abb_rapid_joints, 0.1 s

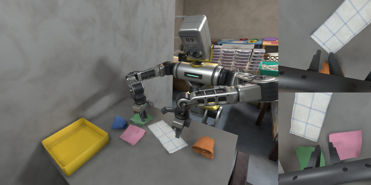R joints 81 35 -75 94 89 -99 -42, 456 -138 109, -8 7 -99, 98 17 -7, 22. L joints 107 29 -111 98 106 -73 -16, 445 89 108, -1 -7 -100, -98 -17 2, 22. Torso joints 331. Base. Camera 943 330 637, -63 -63 -45, -68 73 -8
T_ROB_R: MoveAbsJ [80.9,35.3,-75.2,93.7,89.3,-99.4,-41.9], vmax, fine, tool0;
T_ROB_R: g_MoveTo 22.1;
T_ROB_L: MoveAbsJ [107.5,28.9,-110.6,98.0,106.3,-73.0,-16.0], vmax, fine, tool0;
T_ROB_L: g_MoveTo 22.1;
Set_torso [330.8];
Set_base [0.0,0.0,0.0];

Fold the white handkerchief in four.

T_ROB_R: MoveAbsJ [81.0,34.3,-74.8,92.6,88.5,-98.5,-48.6], vmax, fine, tool0;
T_ROB_L: MoveAbsJ [109.3,32.1,-111.2,105.0,104.6,-71.2,-5.7], vmax, fine, tool0;
